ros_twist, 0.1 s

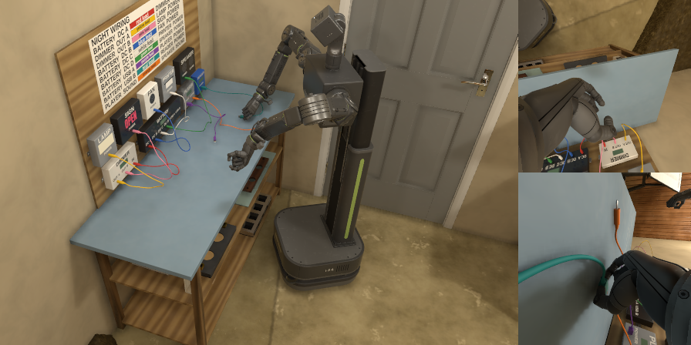R 349 -414 766, 69 -20 -70, 26 96 -2, 6, tips 15 26 91, 16 51 92, 5 38 52, -9 37 46, -19 35 42. L 526 246 993, 98 8 -19, 19 1 98, 12, tips 14 -22 91, 14 -57 91, 5 -36 62, -8 -34 56, -18 -33 50. Base. Camera 714 1647 2120, -17 -75 -64, -98 20 3

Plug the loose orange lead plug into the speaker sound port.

right_twist: {linear: {x: 0.000, y: 0.000, z: 0.000}, angular: {x: 0.00, y: 0.00, z: 0.00}}
right_gripper: {position: 0.000}
right_thumb: {thumb_x: 0.000, thumb_y: 0.000, thumb_z: 0.000}
right_index: {index_x: 0.000, index_y: 0.000, index_z: 0.000}
right_middle: {middle_x: 0.000, middle_y: 0.000, middle_z: 0.000}
right_ring: {ring_x: 0.000, ring_y: 0.000, ring_z: 0.000}
right_little: {little_x: 0.000, little_y: 0.000, little_z: 0.000}
left_twist: {linear: {x: 0.000, y: 0.000, z: 0.000}, angular: {x: 0.00, y: 0.00, z: 0.00}}
left_gripper: {position: 0.012}
left_thumb: {thumb_x: 0.000, thumb_y: 0.000, thumb_z: 0.000}
left_index: {index_x: 0.000, index_y: 0.000, index_z: 0.000}
left_middle: {middle_x: 0.000, middle_y: 0.000, middle_z: 0.000}
left_ring: {ring_x: 0.000, ring_y: 0.000, ring_z: 0.000}
left_little: {little_x: 0.000, little_y: 0.000, little_z: 0.000}
cmd_vel: {linear: {x: 0.000, y: 0.000}, angular: {z: 0.00}}
